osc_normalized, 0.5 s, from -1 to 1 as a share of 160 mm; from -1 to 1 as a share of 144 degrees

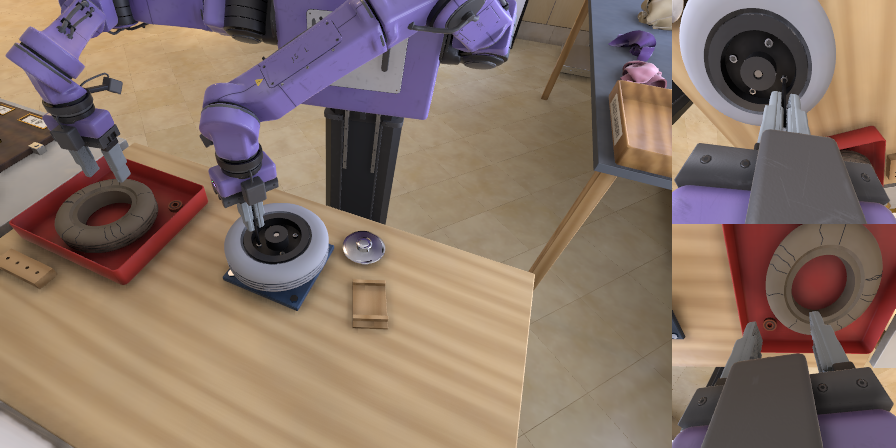R 430 -420 171, 0 0 -100, 0 -100 0, 56. L 463 -117 143, 0 0 -100, 72 -70 0, 8. Base. Camera 888 120 637, -67 -13 -73, -21 98 2

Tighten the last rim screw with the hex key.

[0.000, 0.000, 0.000, 0.000, 0.000, 0.000, -0.20, -0.008, 0.031, 0.007, 0.001, -0.001, -0.437, 1.00, 0.000, 0.000, 0.000]
